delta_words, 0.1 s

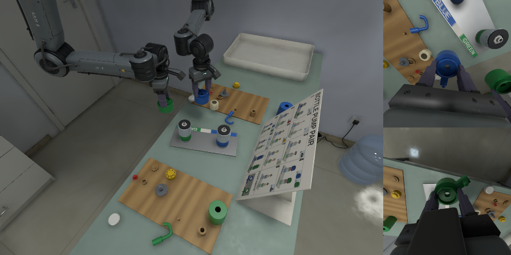R -138 550 636, 0 100 0, 5 0 100, 50. L 23 551 685, 0 100 0, -90 0 -45, 50. Base. Camera 724, -3 76 65, 100 4 0

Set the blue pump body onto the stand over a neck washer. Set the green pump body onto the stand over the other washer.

R right 1 close 17 L right 1 close 18 B511508478
